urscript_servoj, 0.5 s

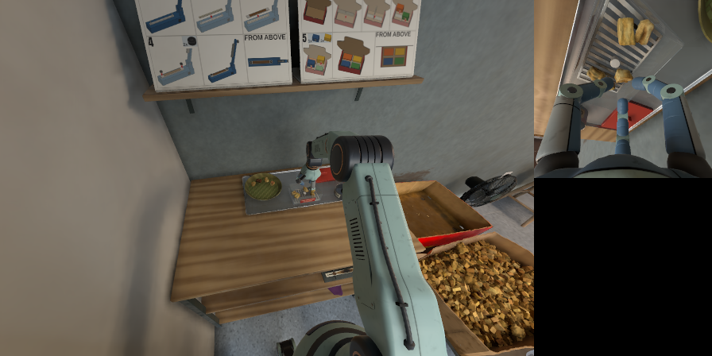R joints 10 53 70 -2 42 -11, 652 -121 74, 16 -6 -99, 99 6 15, 32, tips 0 -24 146, 21 12 146, -21 12 147. Torso joints 311. Base. Camera 50 196 747, 71 -12 -70, -17 -99 0
servoj([0.1666, 0.9280, 1.2206, -0.0345, 0.7400, -0.1985])
rq_move(197)
set_thumb([0.000, -0.024, 0.146])
set_index([0.021, 0.012, 0.146])
set_middle([-0.021, 0.012, 0.147])
set_torso([0.311])
set_base([0.000, 0.000, 0.0000])

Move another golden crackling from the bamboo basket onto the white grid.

servoj([0.0395, 0.9878, 1.0332, -0.0677, 0.8572, -0.3453])
rq_move(193)
set_thumb([0.000, -0.025, 0.146])
set_index([0.022, 0.012, 0.146])
set_middle([-0.022, 0.013, 0.147])
